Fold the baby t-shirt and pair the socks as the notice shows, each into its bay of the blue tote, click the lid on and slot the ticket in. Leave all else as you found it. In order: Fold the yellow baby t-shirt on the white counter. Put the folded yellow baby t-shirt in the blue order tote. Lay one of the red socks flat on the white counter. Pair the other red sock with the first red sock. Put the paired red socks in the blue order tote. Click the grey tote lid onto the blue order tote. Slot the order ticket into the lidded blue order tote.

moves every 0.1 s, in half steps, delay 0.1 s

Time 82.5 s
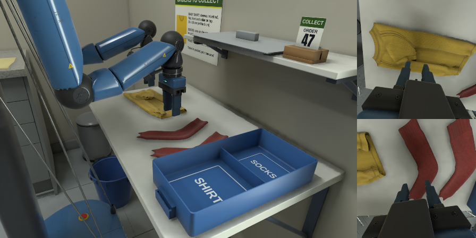C526 R496588447499600500557501418042e435551400 L469586517500600500557500418031e396549494

R500498500500500500497
R500498500500500500497
hold
hold
R500496500 L498496500
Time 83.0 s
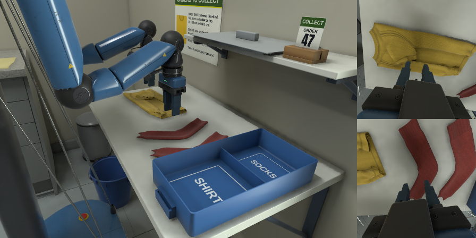C526 R496588447499600500558501418039e435551400 L469586518500600500557500418031e396549494

R500482500e500482500 L498482500e498484500
R500466500e500464500 L500466500e498464500
R500454500e500456500 L500452500e500456500
R498448500e502458502 L500448500e502458502
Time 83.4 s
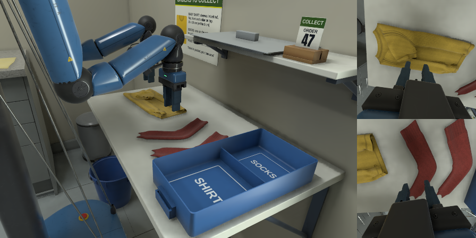C526 R496582447499600500558501418039e436547400 L469580518500600500557500418031e396546494

R498450500e502458502 L500450500e502458502
R500458500e500458500 L500458500e500458500
R500472500e498460498 L500472500e496460498
R500488500e498474498 L500488500e496476498
